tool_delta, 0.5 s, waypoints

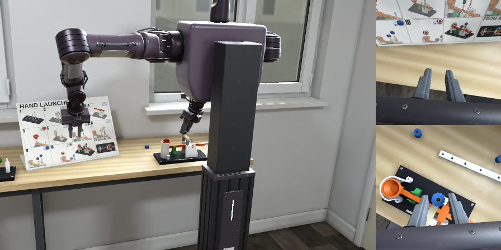R 15 574 1749, -32 91 26, 61 -1 79, 33. L -449 537 1512, -15 93 34, 91 0 41, 23. Base. Camera 709, 1 30 95, 100 -5 0

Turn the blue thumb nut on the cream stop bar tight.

R501500503507485413500 L500500500 B500500500
